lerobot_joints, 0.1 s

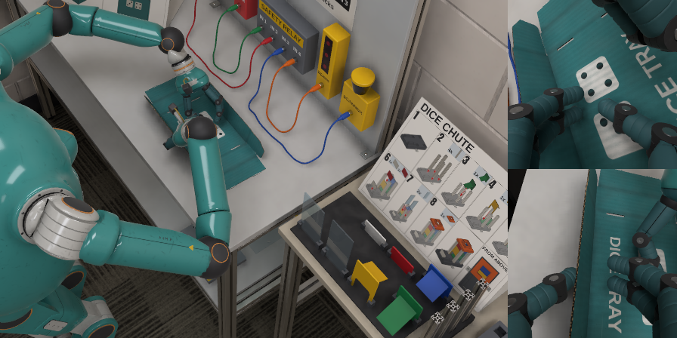R joints 62 38 -42 108 70 -69 56, 461 33 44, 10 64 -76, 97 9 21, 26, tips 0 -21 144, 12 22 145, -12 22 145. L joints 78 50 -63 83 104 -52 1, 565 45 21, 8 -65 -75, -80 41 -44, 13, tips 0 14 143, 12 -16 146, -12 -17 147. Torso joints 441. Base. Camera -88 -1018 1527, 35 46 -81, 82 -58 3
{"right_j1.pos": 61.8, "right_j2.pos": 37.9, "right_j3.pos": -41.9, "right_j4.pos": 107.8, "right_j5.pos": 70.2, "right_j6.pos": -69.1, "right_j7.pos": 55.5, "right_grip.pos": 21, "right_thumb_x.pos": 0.0, "right_thumb_y.pos": -21.2, "right_thumb_z.pos": 144.3, "right_index_x.pos": 11.5, "right_index_y.pos": 22.4, "right_index_z.pos": 144.9, "right_middle_x.pos": -11.5, "right_middle_y.pos": 22.0, "right_middle_z.pos": 145.2, "left_j1.pos": 77.6, "left_j2.pos": 49.8, "left_j3.pos": -62.6, "left_j4.pos": 82.6, "left_j5.pos": 103.9, "left_j6.pos": -52.2, "left_j7.pos": 1.1, "left_grip.pos": 11, "left_thumb_x.pos": 0.0, "left_thumb_y.pos": 14.1, "left_thumb_z.pos": 142.9, "left_index_x.pos": 11.5, "left_index_y.pos": -16.3, "left_index_z.pos": 146.1, "left_middle_x.pos": -11.5, "left_middle_y.pos": -16.6, "left_middle_z.pos": 146.9, "t1.pos": 441.5, "forward.pos": 0.0, "left.pos": 0.0, "turn_left.pos": 0.0}

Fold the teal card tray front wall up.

{"right_j1.pos": 62.9, "right_j2.pos": 37.7, "right_j3.pos": -39.5, "right_j4.pos": 102.9, "right_j5.pos": 75.9, "right_j6.pos": -69.7, "right_j7.pos": 54.0, "right_grip.pos": 0, "right_thumb_x.pos": 0.0, "right_thumb_y.pos": -3.2, "right_thumb_z.pos": 136.3, "right_index_x.pos": 11.5, "right_index_y.pos": 11.4, "right_index_z.pos": 141.9, "right_middle_x.pos": -11.5, "right_middle_y.pos": 11.0, "right_middle_z.pos": 141.2, "left_j1.pos": 77.7, "left_j2.pos": 49.9, "left_j3.pos": -64.8, "left_j4.pos": 82.6, "left_j5.pos": 104.5, "left_j6.pos": -51.4, "left_j7.pos": 1.0, "left_grip.pos": 41, "left_thumb_x.pos": 0.0, "left_thumb_y.pos": 51.2, "left_thumb_z.pos": 148.8, "left_index_x.pos": 11.5, "left_index_y.pos": -16.6, "left_index_z.pos": 146.2, "left_middle_x.pos": -11.5, "left_middle_y.pos": -15.9, "left_middle_z.pos": 146.6, "t1.pos": 439.8, "forward.pos": 0.1, "left.pos": -0.1, "turn_left.pos": 0.0}
